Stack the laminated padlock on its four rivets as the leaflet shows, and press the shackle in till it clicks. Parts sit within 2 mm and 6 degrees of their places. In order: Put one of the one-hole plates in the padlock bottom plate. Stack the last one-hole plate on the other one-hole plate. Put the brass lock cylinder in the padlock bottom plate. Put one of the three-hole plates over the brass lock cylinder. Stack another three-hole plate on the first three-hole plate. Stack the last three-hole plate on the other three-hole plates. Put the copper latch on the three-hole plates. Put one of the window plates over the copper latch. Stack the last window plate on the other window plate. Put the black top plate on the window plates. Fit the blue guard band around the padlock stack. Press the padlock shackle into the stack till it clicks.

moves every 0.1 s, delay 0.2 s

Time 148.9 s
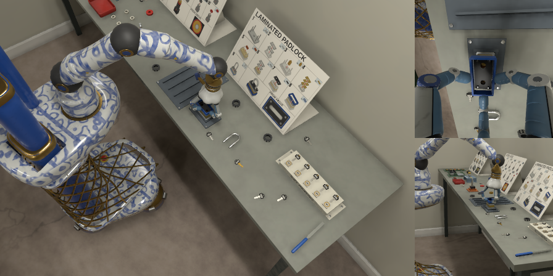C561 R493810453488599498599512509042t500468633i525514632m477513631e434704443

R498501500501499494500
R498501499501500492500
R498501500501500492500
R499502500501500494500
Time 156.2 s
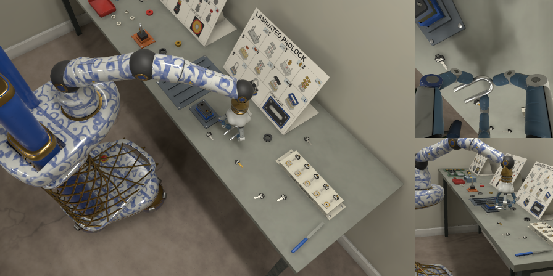C561 R521806430500600500595500468042t500471633i522513631m474517633e444723435

R484466514509502489500
R483473514513502483500
R481484513516501480500
R481494514518501478500
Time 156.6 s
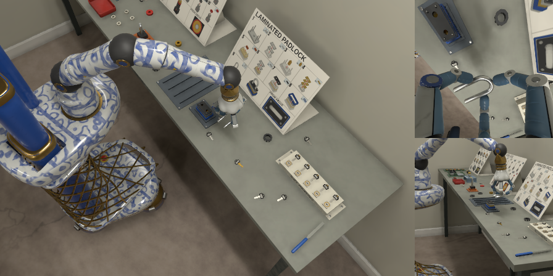C561 R515791435513599509594491466042t500471633i522513631m474517633e433706434

R483499514519502477500
R483500514519502477500
R482501514519501477500t500504497m503495498
R482501513518501477500
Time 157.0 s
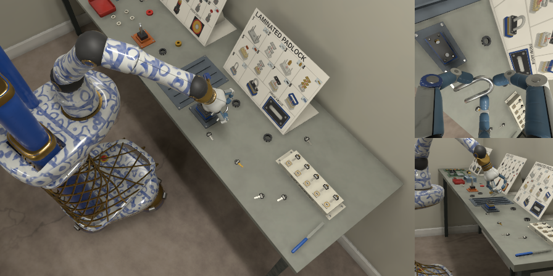C561 R508789442544584531586471459042t500471633i522513631m473517633e415693424

R483499513519501476500
R484497513519501475500
R485497512520501475500
R485498513520501475500
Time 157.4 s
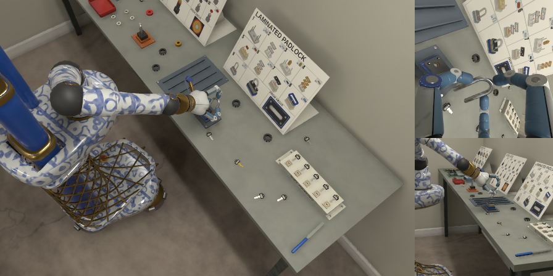C561 R501790449567556548574456449042t500471632i522513631m473516633e399707392

R485499514519501476500
R486500513517501478500
R490502510513501484500
R494504507509500489500
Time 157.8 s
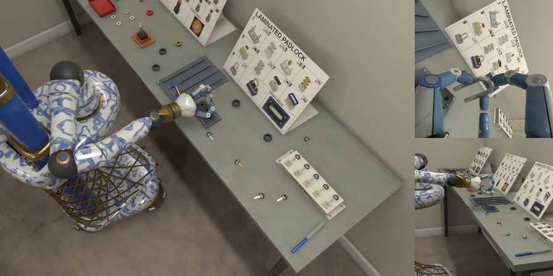C561 R494789454580517557557450435042t500471632i522513631m473516633e382761368

R498508504
R499510501
hold
R500502500
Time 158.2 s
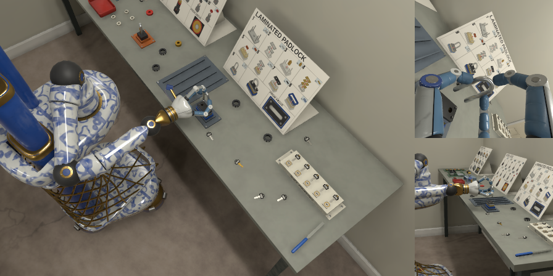C561 R492791456581500558550450430042t500471632i522513631m473516633e374791374

hold
hold
hold
hold
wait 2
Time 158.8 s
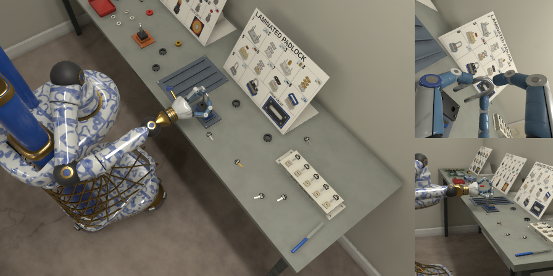C561 R492792456581500558550450430042t500471632i522513631m473516633e374792374

Re501497499
Re502494498
Re502492497
Re503492497
Re503492497
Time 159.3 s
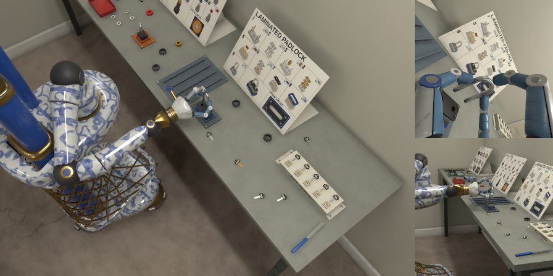C561 R492792456581500558550450430042t500471632i522513631m473516633e374790374

Re503490496
R500500500e504488496
Re505485496
Re506481495
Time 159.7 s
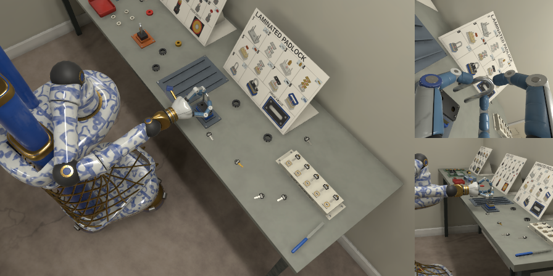C561 R492792456581500558550450430042t500471632i522513631m473516633e376787372

R500500500e509475494
Re513468494
R500500500e518458495
Re522450497
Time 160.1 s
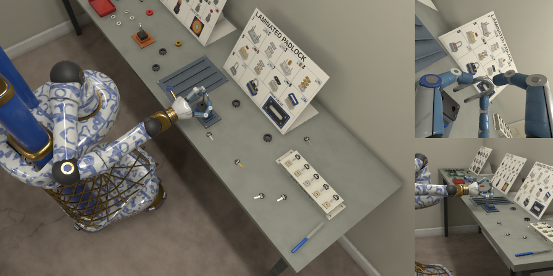C561 R492792456581500558550450430042t500471632i522513631m473516633e378779370

R499501500
R498501500e520456503
R497500499499500500500e520457505
R498501499498501500500
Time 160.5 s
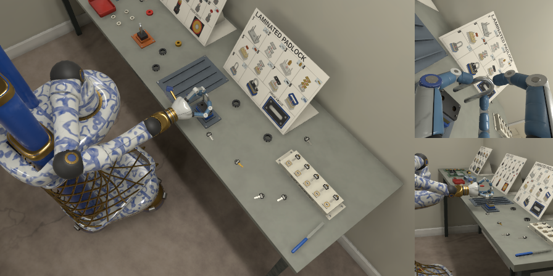C561 R492792456581500558550450430042t500471632i522513631m473516633e388757369

R497504498498501500500
R497509499
R499512500
R500512500
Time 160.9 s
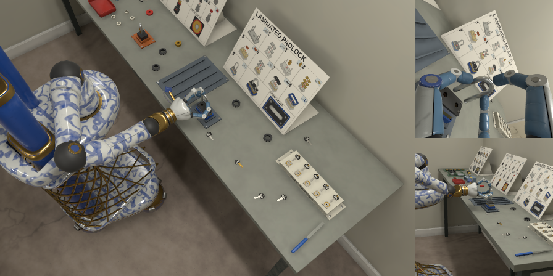C561 R490794456582501558550448431042t500471632i522513631m473516633e390752370

R500510500
R500509500
R500507500499500501500
R500505501
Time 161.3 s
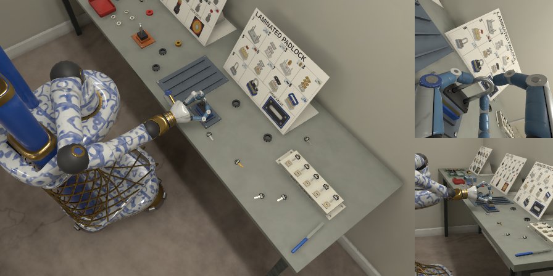C561 R491798456582501558550448430042t500471632i522513631m473516633e391756370

R500503501
R500502500
hold
hold
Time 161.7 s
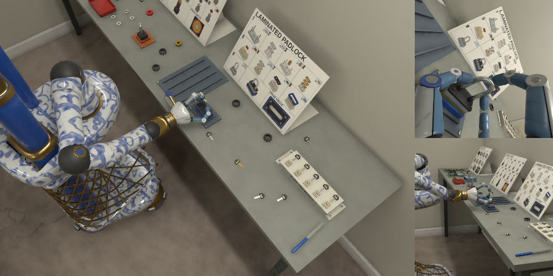C561 R491801456582502558550448431042t500471632i522513631m473517633e391757370

R500501500
R500503500t500507496i496497497m509492496
R500507501t500512494i490494494m515489492
R500509501t500515493i487493492m518487489
R500509500m517486489
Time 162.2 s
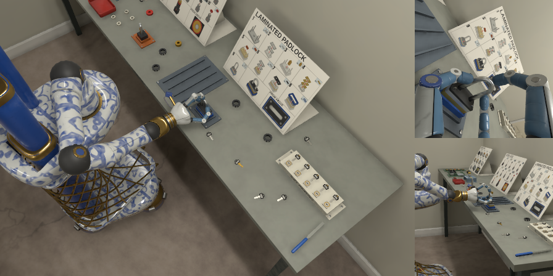C561 R491801456582502558550448431041t500471632i521512630m473517633e392757370

R499508500
R499508500500500500500
R500511499i488493492m516484489
R500511499
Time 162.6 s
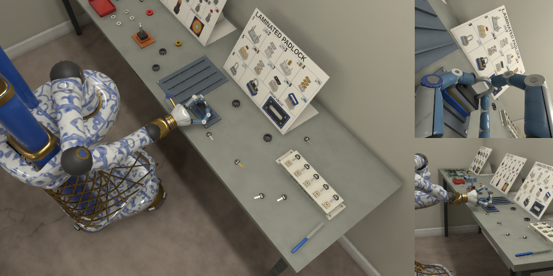C561 R490804456582501558550448431038t500473632i520512629m475518633e392760370

R500511499m518485488
hold
R500510499
hold
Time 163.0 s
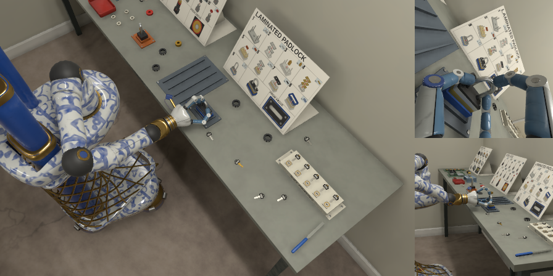C561 R491805456582500558549448430039t500475633i521514630m476520633e393762371

hold
R500508499t500507494i491492495m513486491
R500506499t500505496i494494497m510488494
R500502499t500503497i496495498m507489495e496501499
R500498499t500502497i498496499m506490496e495497498
R500496499t500502498i499498500m505492497e498494499
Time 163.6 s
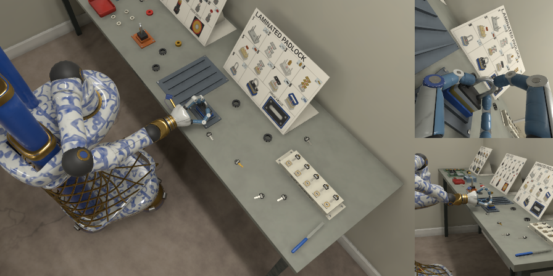C561 R490805456582500558550449430039t500475633i521514630m476520633e393761370

R499496500t500502498i501500501m504494497
R499496500
Ri502501501m505496498
Rt500503499m505497498
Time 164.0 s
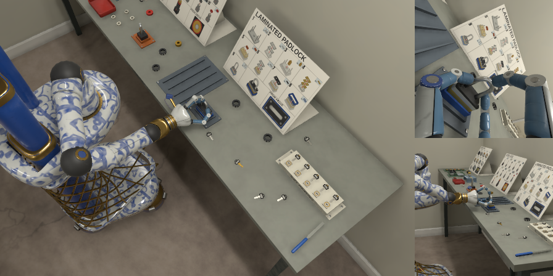C561 R491804456582502557550448431040t500472633i520512630m474518633e392760370

hold
Rt500503499
Rm505498498
Ri501500501
Rt500502499
hold
R500501501
R500502501m504498498
Rt500501500m501499500
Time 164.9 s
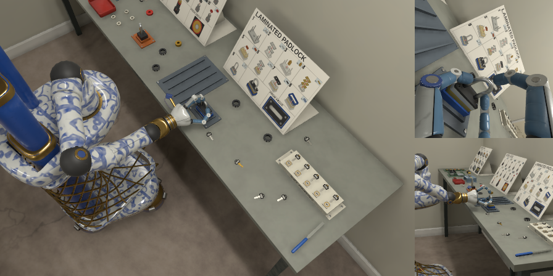C561 R491804456582502558550448431042t500471633i523513631m473517633e391760370

Rt500499500m499500501
Rt500498500i501501500m499500502
Rt500497500i502501500m498500503
Rt500496501i503502500m498500504
Rt500495504i507504506m495502508
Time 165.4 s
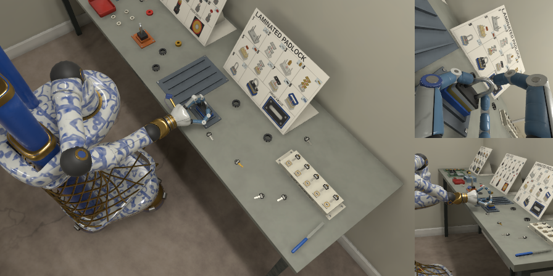C561 R490804456582502558550448431044t500471633i523513631m472519634e392760370

R500500500t500495506i507504507m493501508
hold
Rt500499502m500499499
Rm503498496
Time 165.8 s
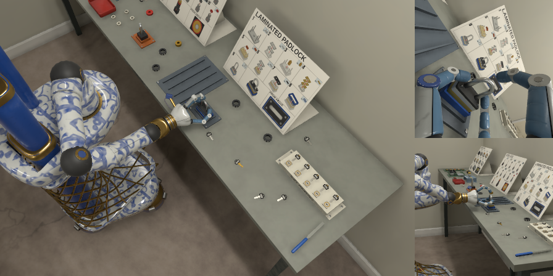C561 R491804456582502558550448431056t500465636i529517636m467521642e392760370

Ri501500500m503498495
Rt500499500
hold
hold
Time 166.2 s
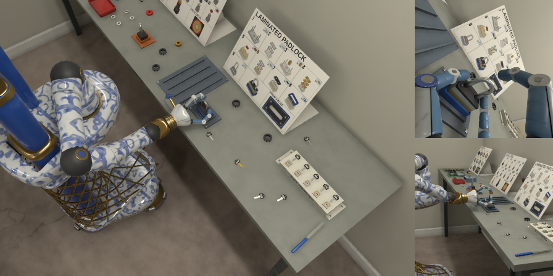C561 R490804456582502558550448431057t500464639i531518638m468519640e392760370

R497500498
R493500496
R488498492
R485495489499500502500
R487487489495500507500
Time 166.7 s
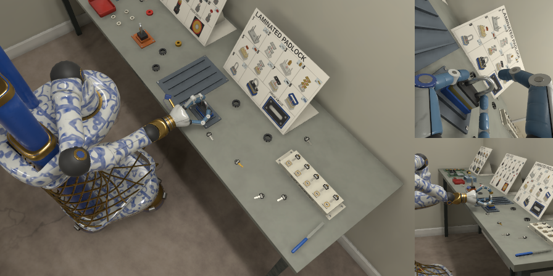C561 R489804455582502558550448431058t500463639i532518638m468519638e390760370

R491478492492500511500
R493470494489499515500
R494464495487499518500
R494462496487500520500
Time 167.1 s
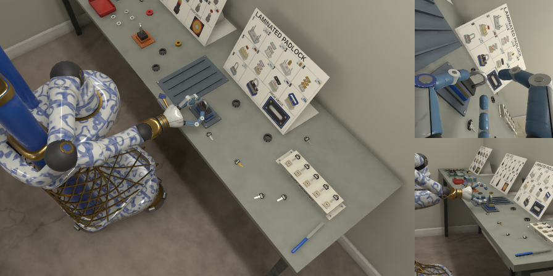C561 R484799450581513557554448434058t500463639i532518638m468519638e384745370

R494464497487500519500
R495470496489500515500
R497477496491500511500
R499486498495500507500
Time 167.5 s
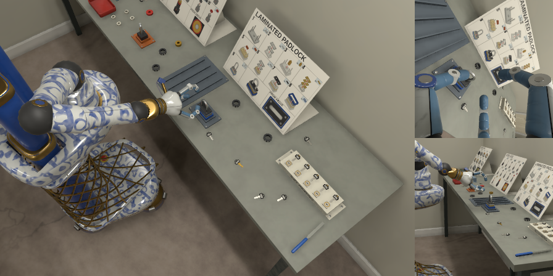C561 R480785449573546551569454444058t500463639i532518638m468519638e376712382

R500494499
hold
hold
hold
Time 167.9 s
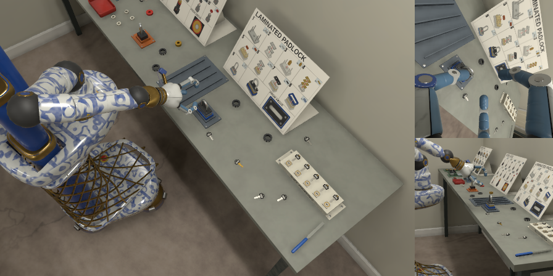C561 R479779448567558547574458447058t500463639i532518638m468519638e372709384

hold
hold
hold
hold
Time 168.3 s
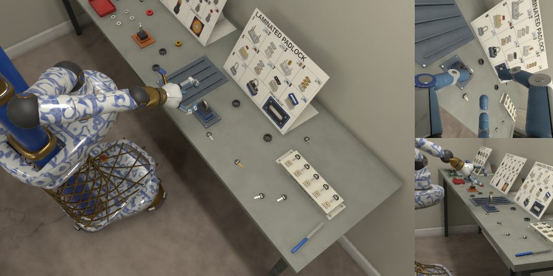C561 R479779448567558547574457447058t500463639i532518638m468519638e372709383

hold
hold
hold
hold
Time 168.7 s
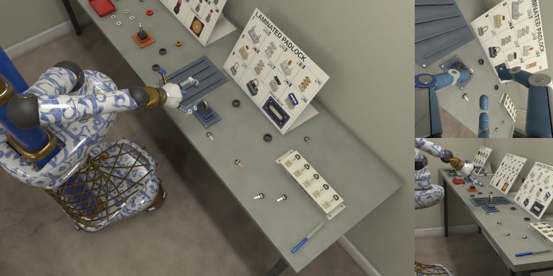C561 R479779448567558547574457447058t500463639i532518638m468519638e372709383

done
